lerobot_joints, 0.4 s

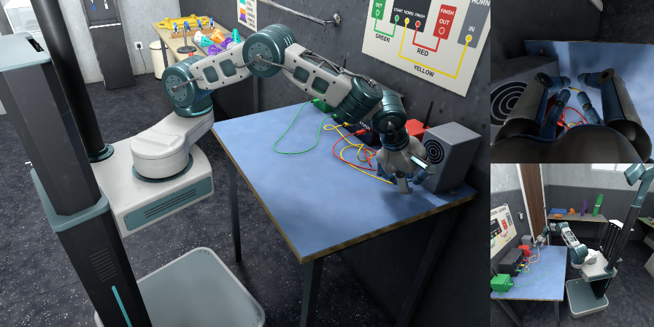R joints -27 95 58 63 -30 37 -165, 560 -400 46, 48 -12 -87, -41 84 -35, 24, tips 0 -17 158, 26 0 158, 0 26 158, -18 0 157. Torso joints 538. Base. Camera -185 -718 614, 47 66 -58, 80 -60 -4
{"j1.pos": -27.5, "j2.pos": 94.8, "j3.pos": 57.5, "j4.pos": 62.6, "j5.pos": -30.0, "j6.pos": 36.8, "j7.pos": -164.6, "grip.pos": 15, "thumb_x.pos": 0.0, "thumb_y.pos": -17.2, "thumb_z.pos": 158.3, "index_x.pos": 26.4, "index_y.pos": 0.0, "index_z.pos": 157.7, "middle_x.pos": 0.0, "middle_y.pos": 26.2, "middle_z.pos": 157.7, "ring_x.pos": -17.8, "ring_y.pos": 0.0, "ring_z.pos": 157.4, "t1.pos": 538.2, "forward.pos": 0.0, "left.pos": 0.0, "turn_left.pos": 0.0}

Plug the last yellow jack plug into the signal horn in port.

{"j1.pos": -26.0, "j2.pos": 92.3, "j3.pos": 58.6, "j4.pos": 61.1, "j5.pos": -29.5, "j6.pos": 36.8, "j7.pos": -163.8, "grip.pos": 15, "thumb_x.pos": 0.0, "thumb_y.pos": -17.0, "thumb_z.pos": 158.2, "index_x.pos": 26.3, "index_y.pos": 0.0, "index_z.pos": 157.8, "middle_x.pos": 0.0, "middle_y.pos": 26.7, "middle_z.pos": 157.7, "ring_x.pos": -17.4, "ring_y.pos": 0.0, "ring_z.pos": 157.3, "t1.pos": 538.2, "forward.pos": 0.0, "left.pos": 0.0, "turn_left.pos": 0.0}
